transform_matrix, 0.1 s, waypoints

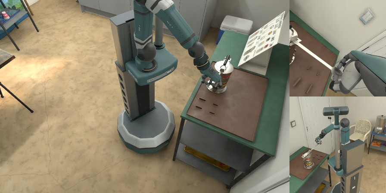R 441 159 1028, 1 0 -100, 93 36 0, 14, tips 17 26 107, 18 66 108, 6 45 63. Base. Camera 844 -477 1841, -53 30 -79, 54 84 -4
matrix: -0.359 0.933 0.005 0.441 0.933 0.359 -0.004 0.159 -0.006 0.003 -1.000 1.028; gripper: 0.014; thumb: 0.017 0.026 0.107; index: 0.018 0.066 0.108; middle: 0.006 0.045 0.063
base: 0.000 0.000 0.000

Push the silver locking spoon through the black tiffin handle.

matrix: -0.362 0.932 0.004 0.441 0.932 0.362 -0.006 0.157 -0.007 0.002 -1.000 1.029; gripper: 0.000; thumb: 0.017 0.028 0.106; index: 0.018 0.061 0.106
